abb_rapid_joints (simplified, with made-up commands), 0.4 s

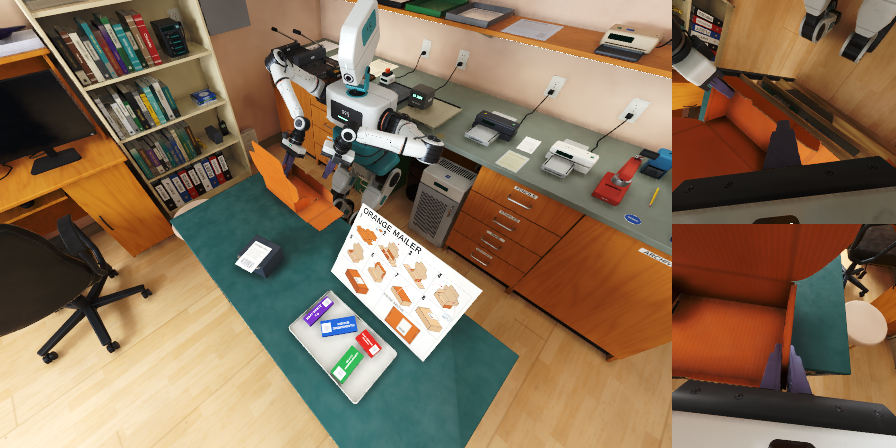R joints 134 15 -133 120 -104 52 109, 496 -90 23, 57 -2 -82, -4 -100 0, 9. L joints 115 57 -95 118 -70 72 -80, 425 139 110, 19 -38 -91, -57 71 -42, 0. Torso joints 258. Base. Camera 1071 855 920, -45 -46 -77, -70 72 -2
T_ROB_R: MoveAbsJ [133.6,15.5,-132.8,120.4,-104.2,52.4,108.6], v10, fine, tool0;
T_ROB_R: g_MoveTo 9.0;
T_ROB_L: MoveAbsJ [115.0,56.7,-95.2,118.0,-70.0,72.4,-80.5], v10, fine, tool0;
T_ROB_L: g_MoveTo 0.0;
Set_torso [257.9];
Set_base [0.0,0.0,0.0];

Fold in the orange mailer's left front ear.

T_ROB_R: MoveAbsJ [133.7,15.4,-132.8,120.4,-104.1,52.5,108.5], v10, fine, tool0;
T_ROB_R: g_MoveTo 0.0;
T_ROB_L: MoveAbsJ [111.5,66.1,-97.4,121.5,-75.3,73.0,-101.3], v200, fine, tool0;
T_ROB_L: g_MoveTo 0.3;
Set_base [0.2,0.0,0.0];
